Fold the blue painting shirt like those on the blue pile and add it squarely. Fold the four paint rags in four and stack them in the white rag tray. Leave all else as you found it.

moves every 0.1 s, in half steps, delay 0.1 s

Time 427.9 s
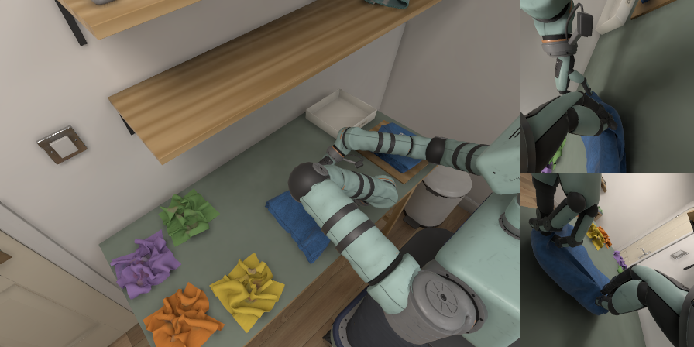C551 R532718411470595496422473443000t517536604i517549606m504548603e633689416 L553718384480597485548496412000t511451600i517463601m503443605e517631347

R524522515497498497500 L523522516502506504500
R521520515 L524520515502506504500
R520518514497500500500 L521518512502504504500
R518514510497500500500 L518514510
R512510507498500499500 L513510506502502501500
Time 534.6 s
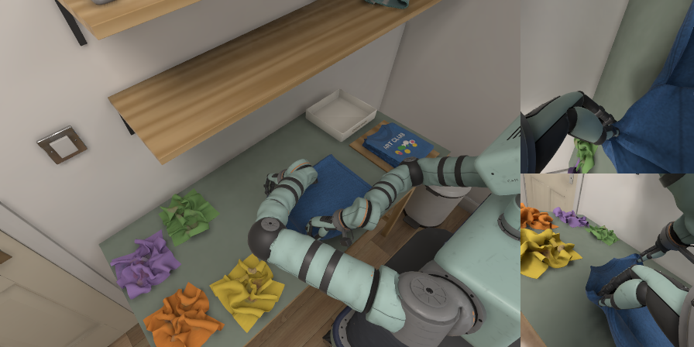C551 R523715352477593472423501564000t511539604i519546606m504549604e607692397 L491715397470593479557500418000t514469604i518459605m503461605e492647322

R495504496 L497502495
hold
hold
hold
R503496500
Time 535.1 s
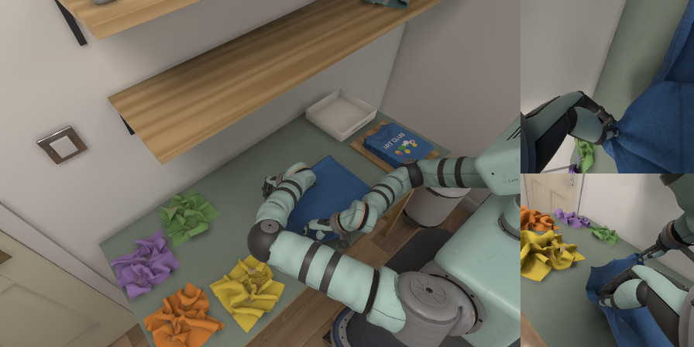C551 R522716352477593471423501564000t511539604i519546606m504549604e606692396 L490716396470593479558500418000t514469604i518459605m503462605e492647321

R504496501 L503496500
R506496502 Le503496505
hold
R503496500
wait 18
R497504495503500500500 L497504495501500498500
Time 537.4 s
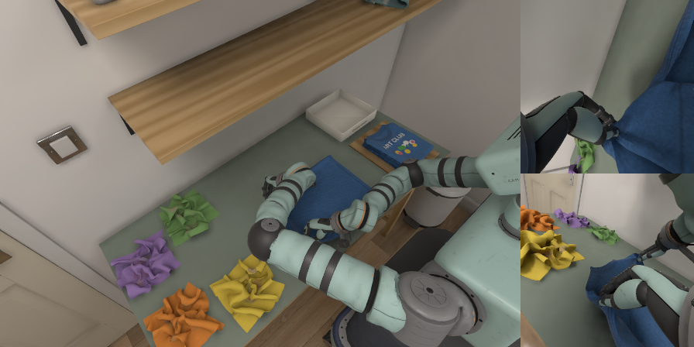C551 R522716352477593471423501564000t511539604i519546606m504549604e607692397 L490716397470593479558500418000t514469604i518459605m503462605e492646322

R492512491505500497500 L492512491503500497500
R486518488509500492500e474488484 L487518487505500494500
R484524484512500489500e468486479 L483524486505500491500
R487526487515500489500 L486526488507500488500
R492526491516500487500 L492528491509500486500
